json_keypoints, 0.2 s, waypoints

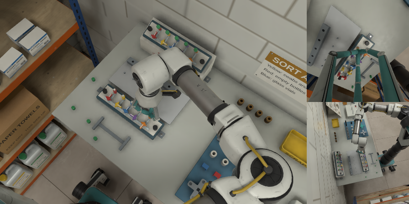R 472 -59 85, 0 0 -100, -100 -1 0, 0, tips 0 -5 199, 6 3 199, -5 4 198. Base. Camera 192 -249 1006, 32 20 -92, 54 -84 0
{"arm": {"points": [472.3, -59.4, 204.8, 482.0, -59.0, 84.8, 462.0, -59.2, 84.8], "thumb": [0.0, -5.4, 198.5], "index": [6.1, 3.4, 198.5], "middle": [-5.3, 3.6, 198.5]}, "base": [0.0, 0.0, 0.000]}

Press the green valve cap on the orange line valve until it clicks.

{"arm": {"points": [474.2, -18.6, 224.6, 495.9, -20.0, 104.6, 452.9, -18.2, 104.6], "thumb": [0.0, -17.5, 199.5], "index": [15.2, 8.8, 199.8], "middle": [-14.8, 8.7, 199.6]}, "base": [0.4, -0.1, 0.000]}
